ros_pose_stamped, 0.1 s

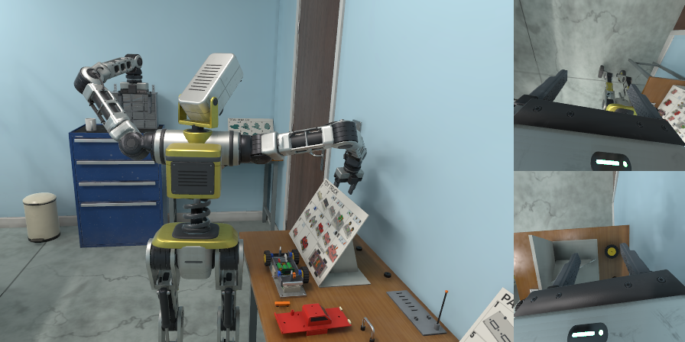R 253 -602 212, 36 10 -93, 27 -96 0, 73. L 420 312 518, 0 0 -100, 0 -100 0, 110. Base. Camera -1244 -134 721, 96 -6 -27, -5 -100 4
right_pose: {position: {x: 0.2534, y: -0.6023, z: 0.2119}, orientation: {x: -0.973, y: -0.132, z: -0.186, w: 0.028}}
right_gripper: {position: 0.0727}
left_pose: {position: {x: 0.4202, y: 0.3121, z: 0.5182}, orientation: {x: 1.000, y: 0.000, z: 0.000, w: 0.000}}
left_gripper: {position: 0.1100}
base: {forward: 0.0000, left: 0.0000, turn_left: 0.000}

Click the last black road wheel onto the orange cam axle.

right_pose: {position: {x: 0.2544, y: -0.6069, z: 0.1607}, orientation: {x: -0.972, y: -0.102, z: -0.211, w: 0.023}}
left_pose: {position: {x: 0.4203, y: 0.3122, z: 0.5181}, orientation: {x: 1.000, y: 0.000, z: 0.000, w: 0.000}}
